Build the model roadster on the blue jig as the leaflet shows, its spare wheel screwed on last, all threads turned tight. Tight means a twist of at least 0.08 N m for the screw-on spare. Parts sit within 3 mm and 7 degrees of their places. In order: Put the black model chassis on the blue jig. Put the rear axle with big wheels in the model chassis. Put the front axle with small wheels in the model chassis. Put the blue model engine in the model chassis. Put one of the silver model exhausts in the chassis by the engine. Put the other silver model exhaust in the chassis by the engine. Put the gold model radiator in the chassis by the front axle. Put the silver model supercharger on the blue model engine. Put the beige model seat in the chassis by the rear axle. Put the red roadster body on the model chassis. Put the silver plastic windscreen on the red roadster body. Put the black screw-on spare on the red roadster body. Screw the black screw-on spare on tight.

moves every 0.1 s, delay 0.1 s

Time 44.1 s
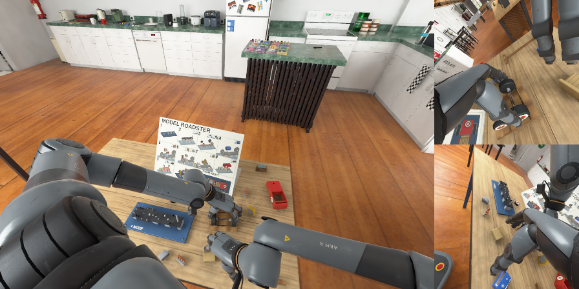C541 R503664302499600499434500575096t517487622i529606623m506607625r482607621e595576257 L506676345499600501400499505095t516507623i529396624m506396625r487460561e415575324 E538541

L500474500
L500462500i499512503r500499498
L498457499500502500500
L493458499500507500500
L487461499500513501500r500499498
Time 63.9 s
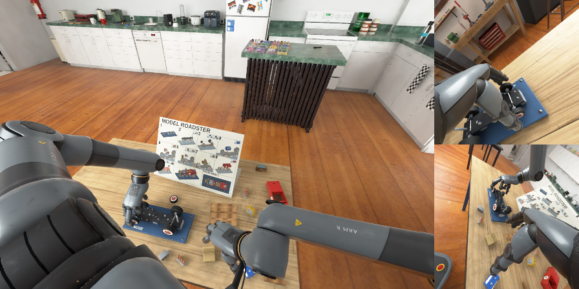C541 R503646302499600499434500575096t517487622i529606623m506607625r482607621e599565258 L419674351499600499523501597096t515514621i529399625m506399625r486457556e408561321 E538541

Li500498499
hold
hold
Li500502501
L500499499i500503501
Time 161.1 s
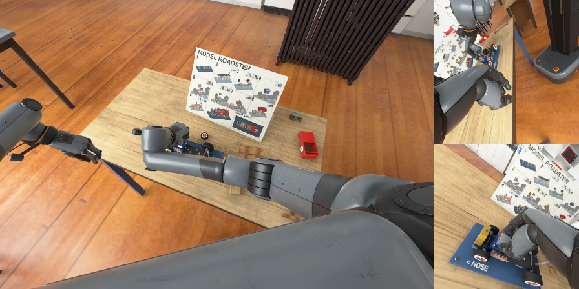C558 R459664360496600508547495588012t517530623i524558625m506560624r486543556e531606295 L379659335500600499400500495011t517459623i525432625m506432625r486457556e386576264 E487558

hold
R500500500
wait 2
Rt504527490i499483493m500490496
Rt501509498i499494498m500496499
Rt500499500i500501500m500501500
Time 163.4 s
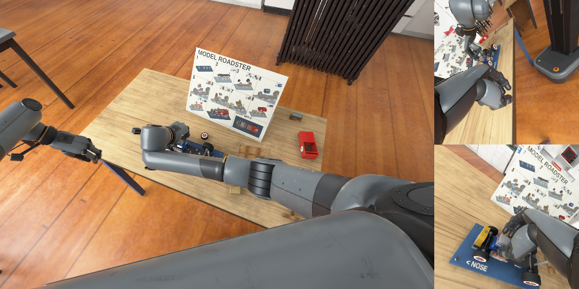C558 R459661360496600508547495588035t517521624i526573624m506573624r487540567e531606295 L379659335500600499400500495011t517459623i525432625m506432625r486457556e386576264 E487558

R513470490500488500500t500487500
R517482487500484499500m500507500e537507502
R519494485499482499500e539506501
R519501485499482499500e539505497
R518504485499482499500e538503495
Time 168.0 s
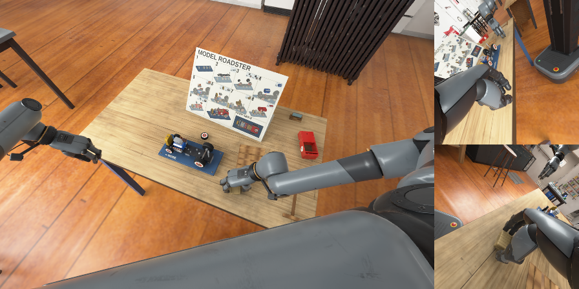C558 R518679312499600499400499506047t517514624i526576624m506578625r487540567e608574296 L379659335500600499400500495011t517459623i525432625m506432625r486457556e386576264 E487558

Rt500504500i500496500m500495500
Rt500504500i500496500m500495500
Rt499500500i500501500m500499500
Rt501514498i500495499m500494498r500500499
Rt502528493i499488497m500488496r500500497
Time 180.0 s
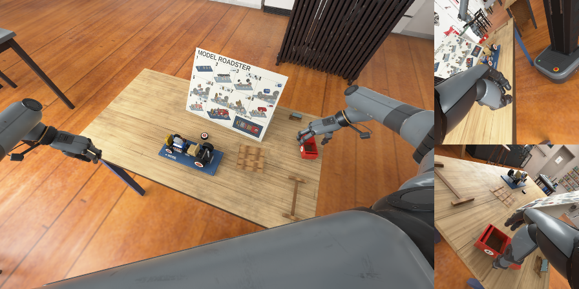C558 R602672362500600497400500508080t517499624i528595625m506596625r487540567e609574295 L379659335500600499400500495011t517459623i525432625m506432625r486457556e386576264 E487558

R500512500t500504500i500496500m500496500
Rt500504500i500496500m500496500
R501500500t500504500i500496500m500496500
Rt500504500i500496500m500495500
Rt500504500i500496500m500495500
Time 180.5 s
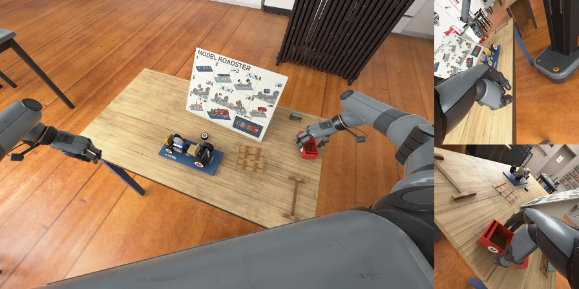C558 R602676362500600497400500508069t517504624i527589625m506590625r487540567e605578298 L379659335500600499400500495011t517459623i525432625m506432625r486457556e386576264 E487558

Rt500504500i500496500m500495500
Rt500504500i500496500m500495500
Rt500504500i500496500m500495500
Rt500504500i500496500m500495500
Rt500504500i500496500m500494500
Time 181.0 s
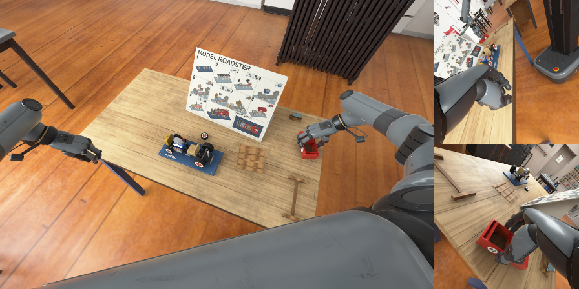C558 R602676362500600497400500507057t517510624i527583625m506583625r487540567e604578297 L379659335500600499400500495011t517459623i525432625m506432625r486457556e386576264 E487558

Rt500499500i500496500m500500499
Rt500513499i500495499m500494498r500500499
Rt502528495i499488498m500487496r500500497
Rt503540490i499483497m500482495
R499497500t503538491r500500497
R499483500500501500500t503539490i498480497m500479495r500500497
R498468500t504538490r500500497
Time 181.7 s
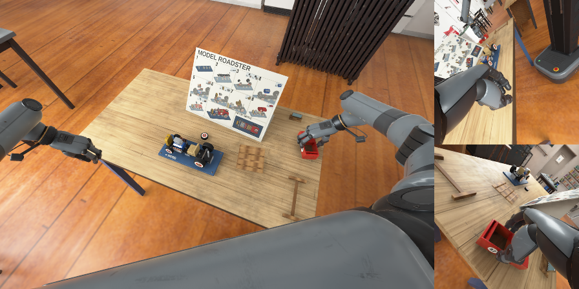C558 R602676362500600497400500507052t516513623i527581624m506581624r487540564e605578297 L379659335500600499400500495011t517459623i525432625m506432625r486457556e386576264 E487558

R493459499500503500500r500500497e523467486
R487457498500506500500e522463485
R478461497500509500500r500500497e519463483
R469466497500513500500e515465483
R462475497500516500500e510468487
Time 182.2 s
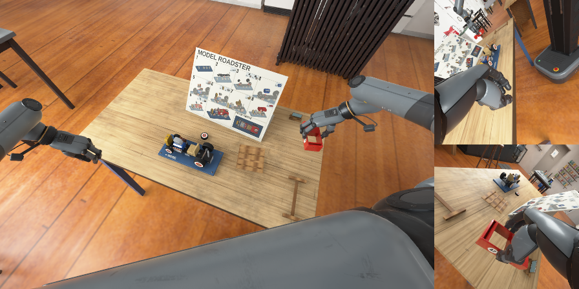C558 R596656362501600497401501517052t516512624i527580625m506580625r487541560e616560289 L379659335500600499400500495011t517459623i525432625m506432625r486457556e386576264 E487558

R458484496500517500500r500501498 Le500497502
R457491496500518500500
R458495497500518500500
R461499497500517500500t505539489r500502499
R464499498501516500500
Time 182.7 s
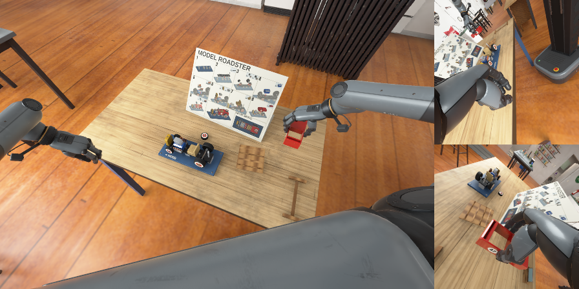C558 R575648360501600497412503548052t516512624i527580625m506580625r487541557e619547284 L379659335500600498400500495011t517459623i525432625m506432625r486457556e386576265 E487558

R466498497501514501500
R468498497500513501500
R470499497500513500500e502517497 Le500501500
R467500496500514500500e502528494
R463499497501517500500
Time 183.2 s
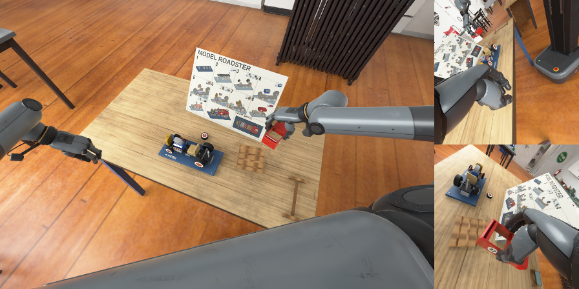C558 R558648359500600496426503567051t517513624i527581625m506581625r486543556e619550285 L379659335500600499400500495011t517459623i525432625m506432625r486457556e386576264 E487558

R459498498501519500500
R458498498501519500500
R458497497501519500500
R458497497501519500500
R458498496501518500500
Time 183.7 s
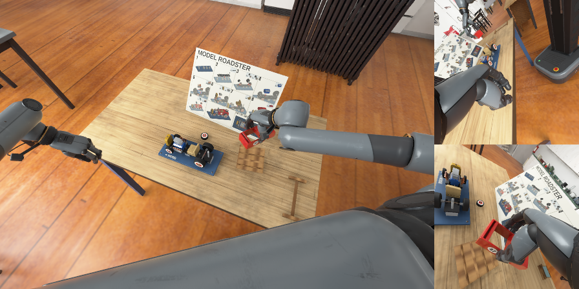C558 R536648357500600497452503588051t517513624i527581625m506581625r486543556e615572285 L379659335500600499400500495011t517459623i525432625m506432625r486457556e386576264 E487558

R458499496501518499500e468539516
R458499496500518499500e463536519
R457498497500518500500e458534518
R457499497500518500500e454530517
R458499496500518499500e450525516
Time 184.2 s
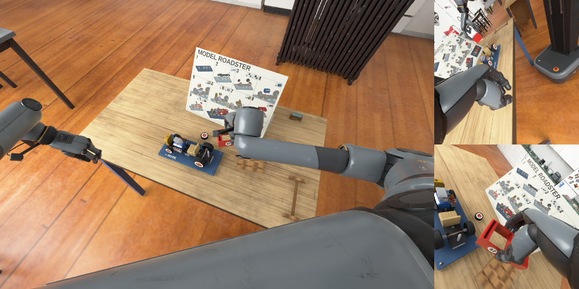C558 R511646355500600497489503599052t517513624i527581625m506581625r486543556e597593293 L379659335500600499400500495011t517459623i525432625m506432625r486457556e386576264 E487558

R459498496500518499500e448521514
R458498496500518499500e446517512
R458499495500518499500e444513510
R458499496500518500500e444509507
R467507497500514500500e456505503
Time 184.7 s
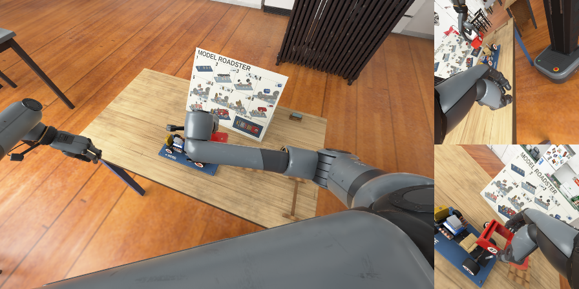C558 R490646353500600497521503598052t517513624i527581625m506581625r486543556e567604300 L379659335500600499400500495011t517459623i525432625m506432625r486457556e386576264 E487558

R481519498500508500500
R493519499500503500500
hold
R501501500 L501499500
Rt505539489
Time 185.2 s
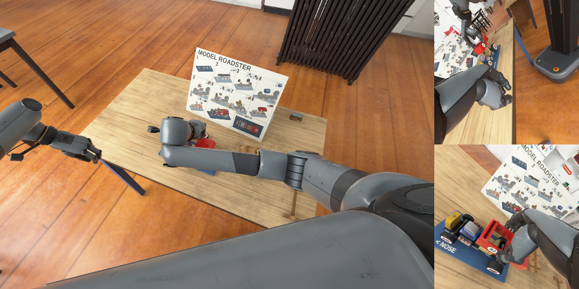C558 R477652352500600497538502592052t517513624i527581625m506581625r486543556e554606300 L379659335500600499400500495011t517459623i525432625m506432625r486457556e386576264 E487558

hold
hold
hold
hold
R502503499501500501500
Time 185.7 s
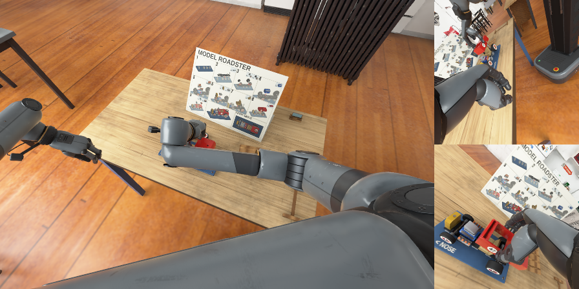C558 R477652352500600497538502593052t517513624i527581625m506580625r486543556e554606300 L379659335500600499400500495011t517459623i525432625m506432625r486457556e386576264 E487558

R502507499
R501509499501500501500
R500509500
R500510500
R500510500
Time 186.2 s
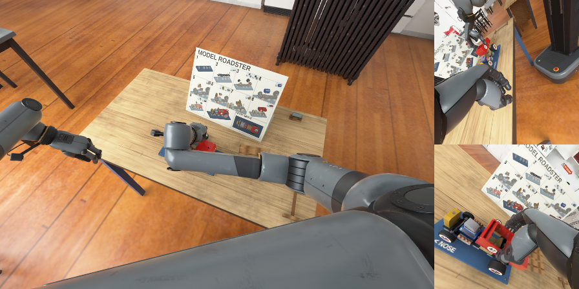C558 R478656352499600499538502592052t517513624i527581625m506580625r486543556e555607299 L379659335500600499400500495011t517459623i525432625m506432625r486457556e386576264 E487558

R500510500
R500509500
R501505500
hold
hold
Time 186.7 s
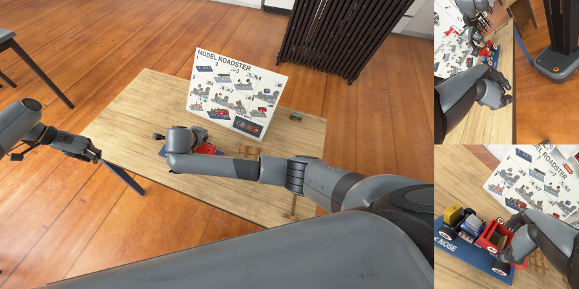C558 R478661352499600499538502593052t517513624i527581625m506580625r486543556e555608298 L379659335500600499400500495011t517459623i525432625m506432625r486457556e386576264 E487558

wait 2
R499501500500499499500
R498503501
R499505501
R500505500
R500505499
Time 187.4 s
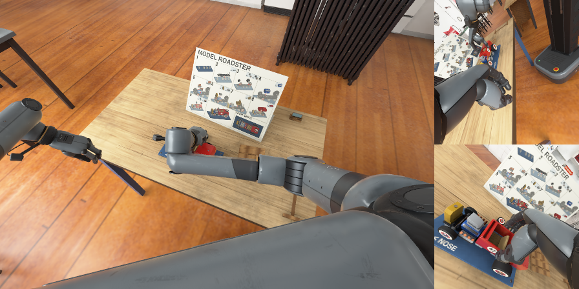C558 R478663352500600498537501593052t518513624i527581625m506580625r486543556e554608298 L379659335500600499400500495011t517459623i525432625m506432625r486457556e386576264 E487558

R500504500
R500502501
R501501501
R500502500
R499502500
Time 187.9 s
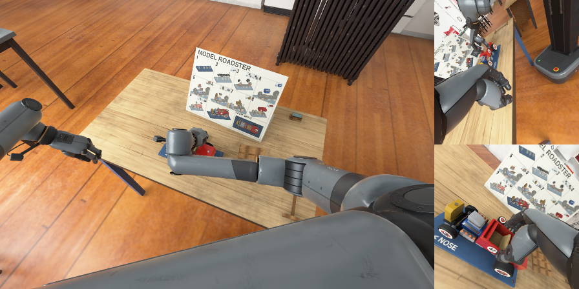C558 R478665352500600499537502593052t517513624i527581625m506580625r486543556e554608298 L379659335500600499400500495011t517459623i525432625m506432625r486457556e386576265 E487558

R499502499
R500501498
R502501499
hold
R501500501t503538489
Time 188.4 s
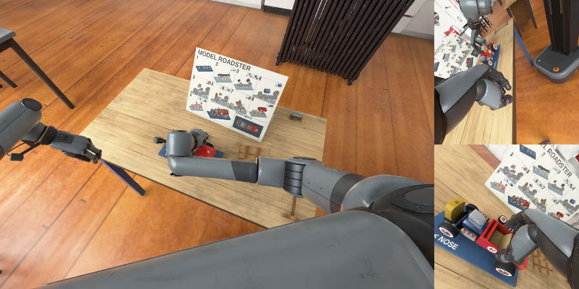C558 R478666352500600499537501593052t518513624i527581625m506580625r486543556e553609297 L379659335500600499400500495011t517459623i525432625m506432625r486457556e386576264 E487558

R500501501
hold
R500501500
hold
hold
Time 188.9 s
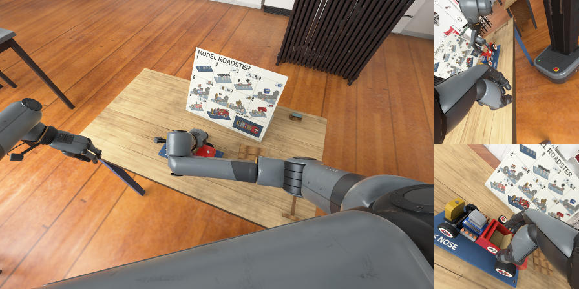C558 R477666352500600499537501593052t517512623i527581625m506580625r486543556e553609297 L379659335500600499400500495011t517459623i525432625m506432625r486457556e386576265 E487558

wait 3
R500501500t501520497i499490499m500489498
Rt500499500i500499500m500499500
Ri500501500m500501500
Rt500499500i500502500m500502500
Rt500499500i500502500m500502500
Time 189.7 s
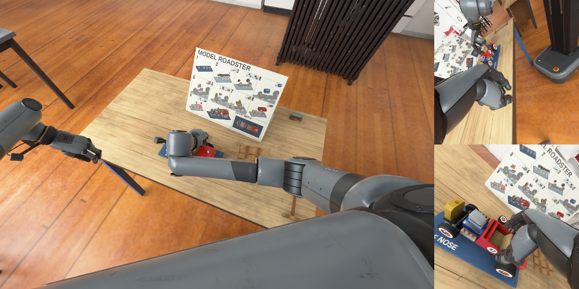C558 R478666352500600499537501593055t517510623i527581625m506581625r486543556e553609297 L379659335500600499400500495011t517459623i525432625m506432625r486457556e386576265 E487558

Rt500499500i500503500m500503500
Rt500492500i501508500m500508500r500498504
Rt500493500i501508500r500497506
Rt500496500i500504500m500504500r500498507
Rr500499506
Rt500501500r500500505
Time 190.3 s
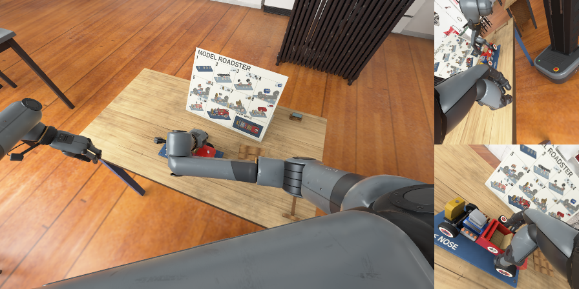C558 R477667352500600499537501593071t517503623i528590625m506590625r487540561e553609297 L379659335500600499400500495011t517459623i525432625m506432625r486457556e386576264 E487558

Rt500501500i500499500
hold
hold
R500492500e503497504
R500485499
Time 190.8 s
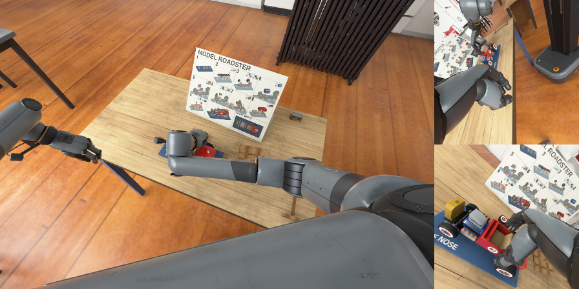C558 R478666352500600498537502593069t517504623i527589625m506590625r487540566e553609297 L379659335500600499400500495011t517459623i525432625m506432625r486457556e386576265 E487558

R500484500
R501486500
R500491500
hold
hold
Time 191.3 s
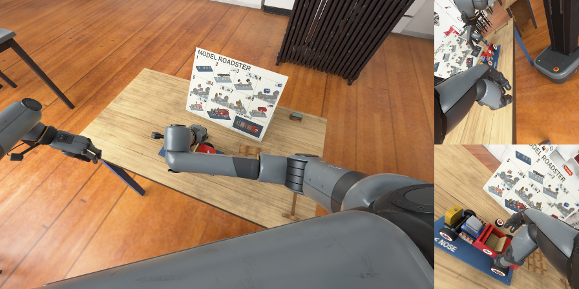C558 R478659352500600499537501593069t517504623i527589625m506590625r487540566e554607299 L379659335500600499400500495011t517459623i525432625m506432625r486457556e386576265 E487558

hold
R512493500t500507500i500495500m500495499
R525488501500499500500t500512500i499489500m500489499
R539492502t500513500i499489500m500488500e537497497
R549498502501500500500t500511500i499489500m500488500e545496493
R553500502t500510500i499488500m500488500e547494489
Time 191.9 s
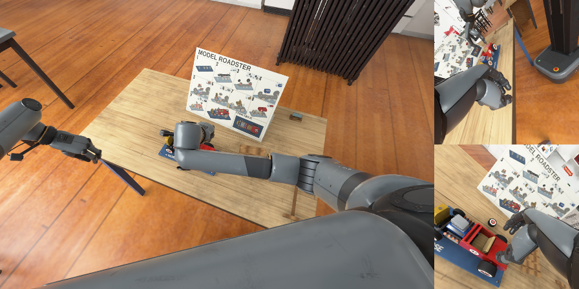C558 R488656353500600499536501593050t517513623i527580625m506580624r487540566e564607298 L379659335500600499400500495011t517459623i525432625m506432625r486457556e386576265 E487558

R554500502501499499500t500509500i499488500m500488500
R553500502t500509500i499492500m500490500
R553501502t500508500i499494500m500495500
R553501503t500503500m500497500e542481484
R553500503501500499500t500503500e540477484
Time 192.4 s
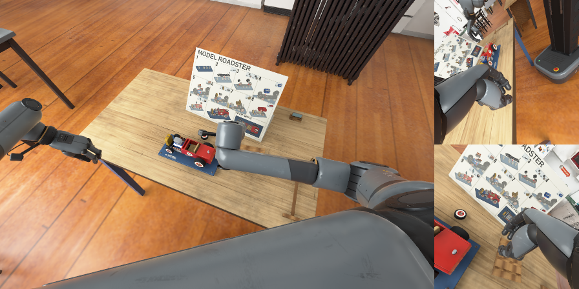C558 R517656354500600500535500593022t517527624i525566625m506565625r487540566e590602290 L379659335500600499400500495011t517459623i525432625m506432625r486457556e386576265 E487558

R553500503t500502499i500497499m500498499e538476481
R553500502501499500500t501507498i500495498m500496498r500500498e535474480
R553500502t500501500i500500499m500501500r500500501e533471481
R553500502i500502501m500501501r500500501e529469482
R553500505501500499500i500503501e524469484
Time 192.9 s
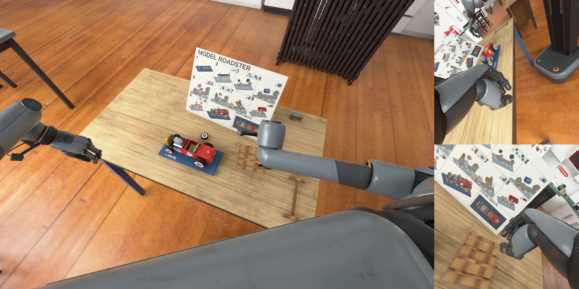C558 R543657355500600502535499594013t517532622i525561624m506562623r487541566e610588280 L379659335500600499400500495011t517459623i525432625m506432625r486457556e386576264 E487558

R552500509e519470487
R550501515501499500500e514474491
R547501522501499500500e509479497
R543500530502500499500e503488504
R538500536502500499500
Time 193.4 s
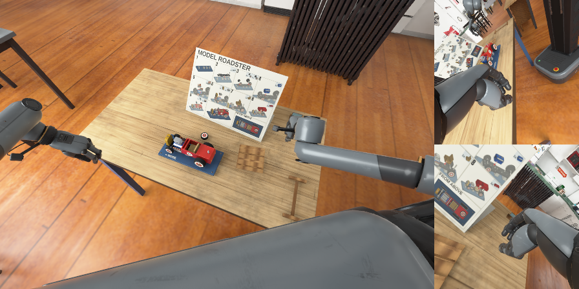C558 R572657361501600503534497594017t517530623i525564624m506563625r487540567e619573274 L379659335500600499400500495011t517459623i525432625m506432625r486457556e386576265 E487558

R532501541501499499500
R526500545501499500500
R522500547502499500500
R520501548
R518501549502500499500
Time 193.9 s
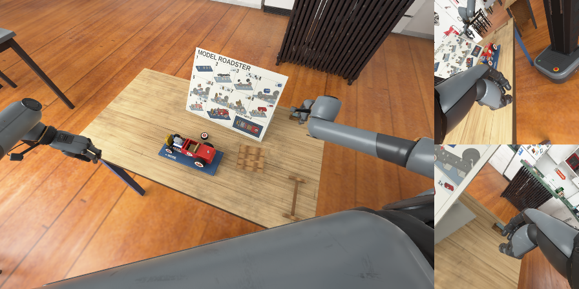C558 R591657386501600506532494595017t517530623i525564624m506563625r487541567e615575282 L379659335500600499400500495011t517459623i525432625m506432625r486457556e386576264 E487558

R516503546502499499500
R511513533
R506521518
R502516506
hold
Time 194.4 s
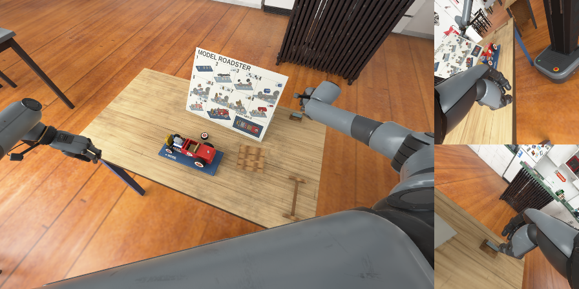C558 R599663406502600507531493595017t517530623i525564624m506563625r487541567e603583296 L379659334500600499400500495011t517459623i525432625m506432625r486457556e386576264 E487558

R499501499
hold
hold
R500500500
hold
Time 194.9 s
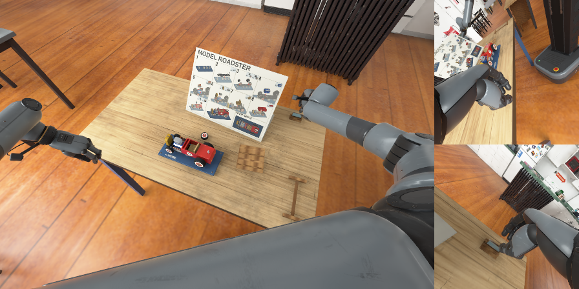C558 R599664407502600508531492595017t517530623i525564624m506563625r487541567e602584296 L379659335500600499400500495011t517459623i525432625m506432625r486457556e386576264 E487558

hold
R500510500
R499519502
R499521502501500500500e487511506
R500519502e487508505
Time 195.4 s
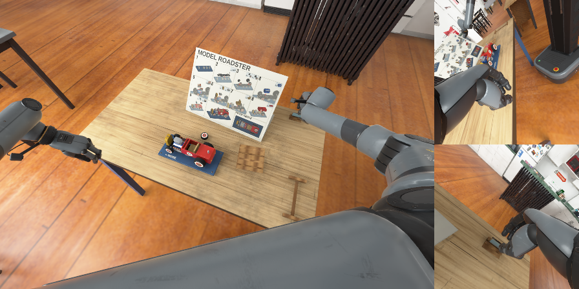C558 R599669407502600508531492595017t517530623i525564624m506563625r487541567e599586298 L379659335500600499400500495011t517459623i525432625m506432625r486457556e386576265 E487558

R500516501e488508505
R500512501500500499500
R500507500
hold
hold
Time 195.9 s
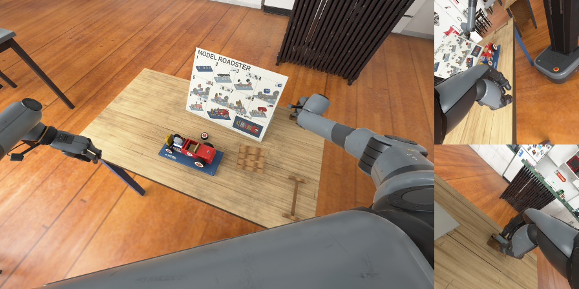C558 R599676408503600508531491595017t517530623i525564624m506563625r487541567e593590300 L379659335500600499400500495011t517459623i525432625m506432625r486457556e386576264 E487558

hold
Rt500505500i500496500m500495500
hold
Ri500495500m500495500
Rt500504500i500495500m500495500
Rt500504500i500495500m500495500
Rt500504500i500495500m500494500
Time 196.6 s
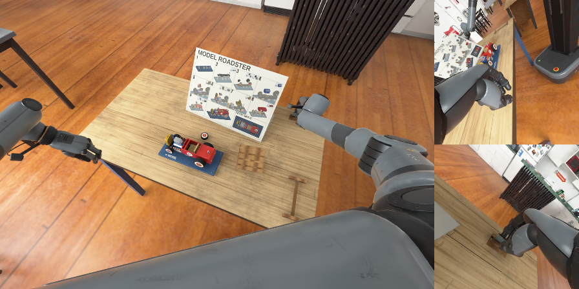C558 R599676408503600508531491595007t517535623i525559625m506558625r487541567e593590300 L379659335500600499400500495011t517459623i525432625m506432625r486457556e386576264 E487558

Rt500504500i500495500m500495500
Rt500501499i500499499m500499499
Rt500505498i500498499m500498498r500500499
Rt501510496i500497498m500497497r500500497
Rt501511497m500496498
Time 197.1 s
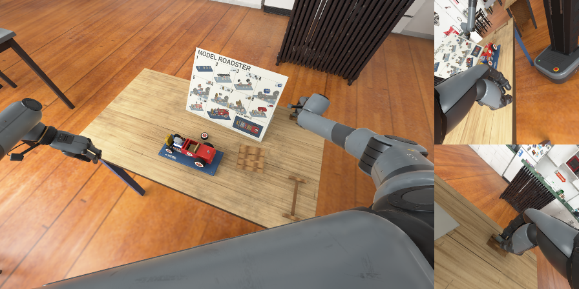C558 R599676408503600508531491595001t517537623i524555624m506554625r487541567e593590300 L379659335500600499400500495011t517459623i525432625m506432625r486457556e386576265 E487558

Ri500495498r500500497
Rt501509497r500500497
Rr500500497
Rr500500497
R500492500
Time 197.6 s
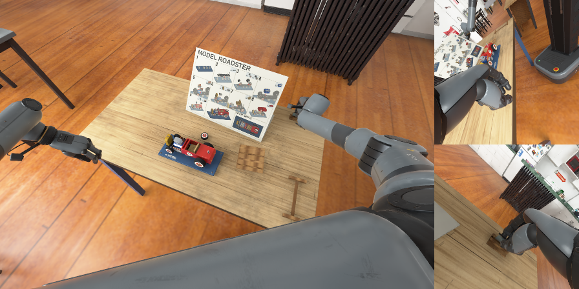C558 R599676408503600508531491595000t517539623i524555624m506554624r487541562e593590300 L379659335500600499400500495011t517459623i525432625m506432625r486457556e386576265 E487558

R500477499r500500497
R498465497500499500500
R495459495500498500500
R489458491500496501500r500501498
R483461485500493501500e527471486
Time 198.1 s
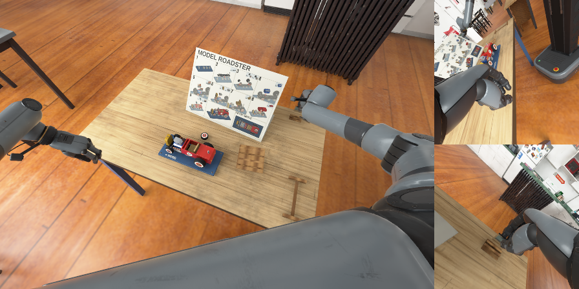C558 R598663407503600509530491595000t517539623i524555624m506554624r487541558e602583296 L379659335500600498400500495011t517459623i525432625m506432625r486457556e386576265 E487558

R476467479500491500500
R470475473499488500500r500501499
R466484469499486500500
R463492467500485500500
R461498465500485500500
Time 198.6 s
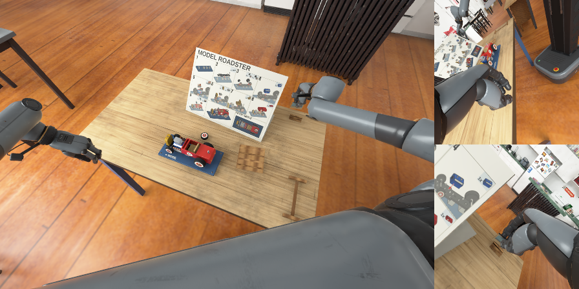C558 R584646394501600509511491599000t517539623i524555624m506554624r487542556e615570287 L379659335500600498400500495011t517459623i525432625m506432625r486457556e386576265 E487558

R460501465499485500500
R460502465499484501500e506492491
R460503465500484501500e505492493
R459503466500484500500e503497495
R458502469499484500500
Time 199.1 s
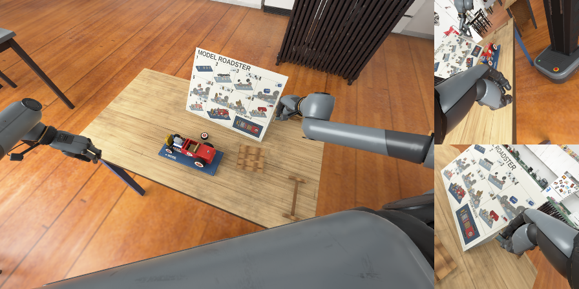C558 R562646375498600509482490598000t517539623i524555624m506554624r486542556e619565281 L379659335500600499400500495011t517459623i525432625m506432625r486457556e386576265 E487558

R456502472499484500500
R453502475500483500500
R452501480500483501500
R450501484499483501500
R449501488500484500500
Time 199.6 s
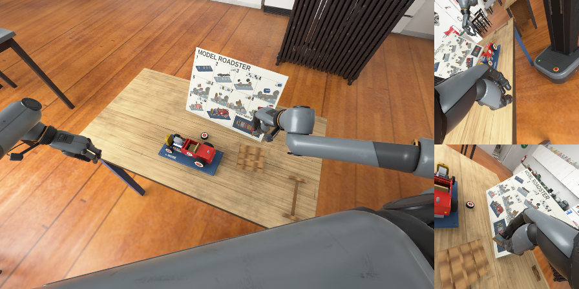C558 R537647360496600509453490588000t517539623i524555624m506554624r486542556e617569282 L379659335500600499400500495011t517459623i525432625m506432625r486457556e386576264 E487558

R448501493500484500500
R448501496500484500500e477511529
R447501499500484500500e474509531
R448501501500484501500
R448501501499484501500
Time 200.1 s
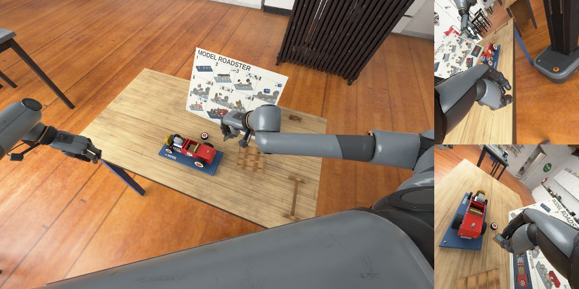C558 R508648356494600507428491569000t517539623i524555624m506554624r486542556e606577296 L379659335500600499400500495011t517459623i525432625m506432625r486457556e386576265 E487558

R447500500500484500500
R447500500500484500500
R447501501500484500500
R447501501500484501500
R458507500500487501500
